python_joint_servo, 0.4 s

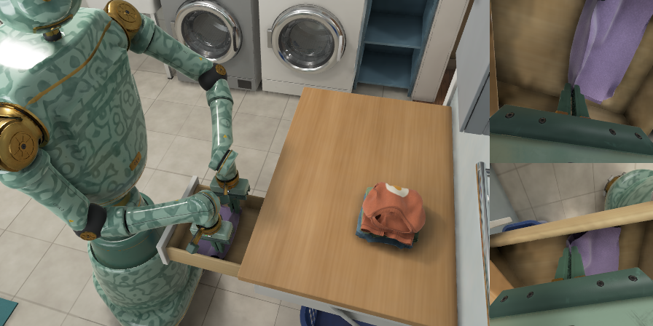R joints 12 -5 -22 89 143 110 77, 403 -79 734, 9 5 -99, -100 0 -9, 3. L joints 51 22 -88 88 68 -83 6, 405 67 737, 11 -6 -99, -99 0 -11, 4. Torso joints 365. Base. Camera 724 -656 1790, -24 64 -73, 96 29 -6
right.servo_j([0.207, -0.093, -0.391, 1.545, 2.492, 1.912, 1.345])
right.gripper.move(0.003)
left.servo_j([0.899, 0.382, -1.532, 1.535, 1.180, -1.444, 0.105])
left.gripper.move(0.004)
torso.move(0.365)
base.move(0.000, 0.000, 0.000)

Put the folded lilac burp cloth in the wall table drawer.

right.servo_j([0.228, -0.102, -0.377, 1.456, 2.541, 1.785, 1.404])
right.gripper.move(0.000)
left.servo_j([0.883, 0.353, -1.532, 1.446, 1.122, -1.366, 0.046])
left.gripper.move(0.000)
